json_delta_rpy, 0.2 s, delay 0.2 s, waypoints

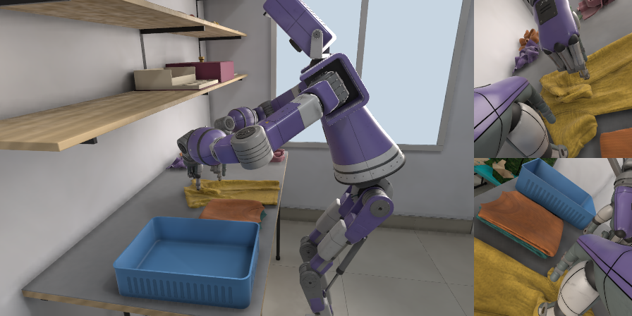R 456 10 91, -1 0 -100, 10 100 0, 21, tips 15 22 124, 15 72 126, 6 44 74, -10 40 66. L 517 136 103, 0 0 -100, -35 94 0, 21, tips 15 -21 124, 15 -72 126, 7 -43 74, -10 -40 66. Base. Camera 130 1168 569, 21 -93 -32, -98 -21 -3

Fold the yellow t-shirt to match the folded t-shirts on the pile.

{"right": {"position": {"x": 55.0, "y": -4.9, "z": -19.7}, "rotation": {"roll": 0.0, "pitch": -0.4, "yaw": -0.3}, "grip": 0.23, "thumb": {"thumb_x": 0.0, "thumb_y": -0.9, "thumb_z": 0.0}, "index": {"index_x": -0.5, "index_y": -0.9, "index_z": 0.0}, "middle": {"middle_x": -0.1, "middle_y": 0.2, "middle_z": 0.5}, "ring": {"ring_x": 0.3, "ring_y": 0.0, "ring_z": 0.1}}, "left": {"position": {"x": 0.4, "y": 0.3, "z": 0.2}, "rotation": {"roll": -0.1, "pitch": -0.4, "yaw": 0.3}, "thumb": {"thumb_x": 0.3, "thumb_y": -0.1, "thumb_z": 0.3}, "index": {"index_x": 0.0, "index_y": -0.1, "index_z": 0.0}, "middle": {"middle_x": -0.1, "middle_y": -0.1, "middle_z": -0.6}, "ring": {"ring_x": 0.0, "ring_y": -0.1, "ring_z": 0.4}}, "base": {"forward": 0.0, "left": -0.7, "turn_left": 0.0}}
